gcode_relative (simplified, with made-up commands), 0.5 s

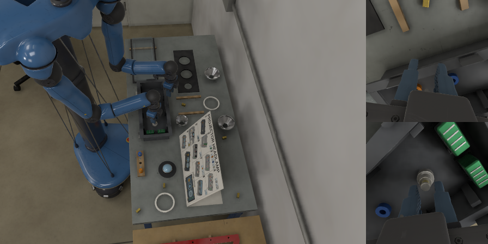R 365 102 71, 1 0 -100, 12 -99 0, 23. L 357 289 113, 0 -1 -100, 12 -99 1, 27. Base. Camera 890 -650 1587, -21 47 -86, 87 50 6

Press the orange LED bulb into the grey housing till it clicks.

T1 G91 G1 X-0.1 Y-89.4 Z37.6 A-0.1 B0.4 C-2.3 S29.3
T2 G91 G1 X23.5 Y-112.3 Z0.9
